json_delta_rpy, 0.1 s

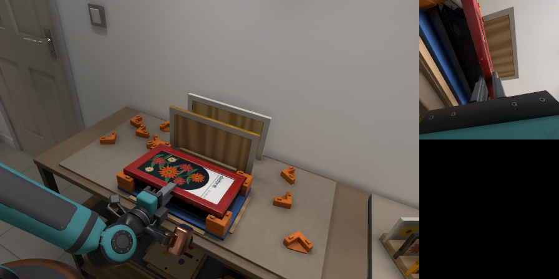R 444 -361 88, 99 -4 -11, 11 0 99, 14. Camera -10 -648 645, 76 31 -57, 42 -90 8

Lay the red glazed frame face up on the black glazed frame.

{"arm": {"position": {"x": 0.2, "y": 0.1, "z": -1.0}, "rotation": {"roll": 0.1, "pitch": -0.2, "yaw": 0.0}, "grip": 0.00}}
